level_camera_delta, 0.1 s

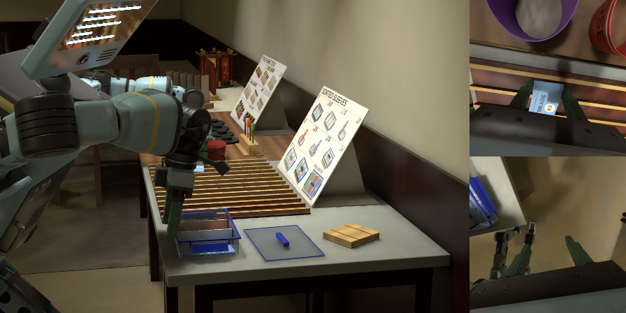R -130 489 1383, -18 98 -5, 19 -1 -98, 68. L -133 602 2303, 0 100 0, 99 0 11, 56. Base. Camera 625, 0 25 97, 100 0 0

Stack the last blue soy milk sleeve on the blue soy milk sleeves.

R500500500 L500477499500500500498 B500500500
